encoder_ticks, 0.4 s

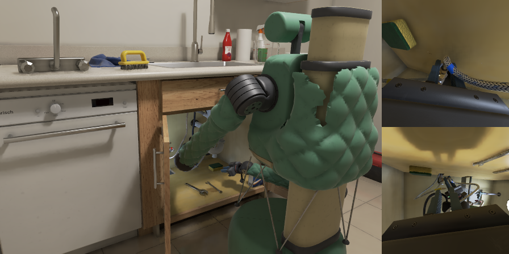R joints -14 10 -18 108 -14 -26 4, 639 -126 93, 91 18 -38, -29 92 -27, 20. L joints 40 9 -53 56 55 -52 6, 904 -59 33, 25 -48 -84, 40 84 -36, 24. Torso joints 283. Base. Camera -742 991 906, 82 -50 -28, -52 -85 1
1890,2166,1848,3281,1888,1758,2092,20,2509,2152,1450,2687,2672,1459,2119,24,283,0,0,2048

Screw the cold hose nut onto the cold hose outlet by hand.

1890,2165,1848,3280,1887,1758,2092,20,2491,2098,1631,2519,3037,1385,1824,8,284,0,0,2048
